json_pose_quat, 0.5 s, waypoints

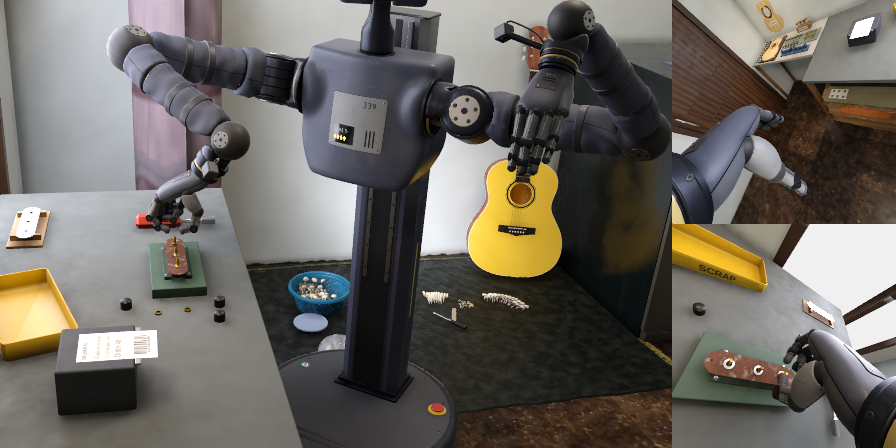R 445 -226 69, 1 0 -100, 41 -91 0, 7, tips 17 31 106, 18 63 108, 6 44 74, -10 40 66, -21 39 59. L 374 410 346, 0 0 -100, -100 0 0, 96, tips 15 12 123, 21 -106 124, 4 -106 125, -13 -107 122, -28 -104 102. Camera 1607 669 740, -83 -39 -40, -45 89 6
{"right": {"position": [0.445, -0.226, 0.069], "rotation": [0.001, -0.978, -0.208, -0.007], "gripper": 0.007, "thumb": [0.017, 0.031, 0.106], "index": [0.018, 0.063, 0.108], "middle": [0.006, 0.044, 0.074], "ring": [-0.010, 0.040, 0.066], "little": [-0.021, 0.039, 0.059]}, "left": {"position": [0.374, 0.410, 0.346], "rotation": [0.000, 0.707, -0.707, 0.000], "gripper": 0.096, "thumb": [0.015, 0.012, 0.123], "index": [0.021, -0.106, 0.124], "middle": [0.004, -0.106, 0.125], "ring": [-0.013, -0.107, 0.122], "little": [-0.028, -0.104, 0.102]}}

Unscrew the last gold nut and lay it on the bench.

{"right": {"position": [0.430, -0.240, 0.057], "rotation": [0.002, -0.995, -0.095, 0.001], "middle": [0.006, 0.044, 0.075]}, "left": {"rotation": [0.000, 0.708, -0.706, 0.000]}}
